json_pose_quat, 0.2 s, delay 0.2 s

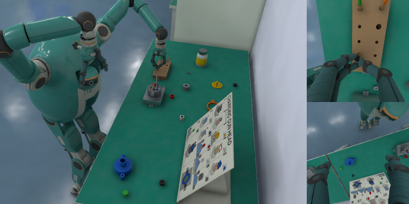R 322 -187 395, 0 0 -100, 0 100 0, 126, tips 0 -75 146, 12 74 147, -12 74 147. L 294 480 66, -9 3 -100, 97 24 -8, 0, tips 0 9 145, 12 -12 147, -12 -5 146. Base. Camera 968 -936 1067, -34 69 -64, 89 46 3
{"right": {"position": [0.322, -0.187, 0.395], "rotation": [0.002, 0.000, 1.000, 0.000], "gripper": 0.126, "thumb": [0.000, -0.075, 0.146], "index": [0.012, 0.074, 0.147], "middle": [-0.012, 0.074, 0.147]}, "left": {"position": [0.294, 0.480, 0.066], "rotation": [0.044, -0.618, -0.785, 0.016], "gripper": 0.000, "thumb": [0.000, 0.009, 0.145], "index": [0.012, -0.012, 0.147], "middle": [-0.012, -0.005, 0.146]}, "base": [0.000, 0.000, 0.000]}

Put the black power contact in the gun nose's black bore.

{"left": {"position": [0.294, 0.480, 0.077], "thumb": [0.000, 0.005, 0.144], "index": [0.012, -0.005, 0.145]}}
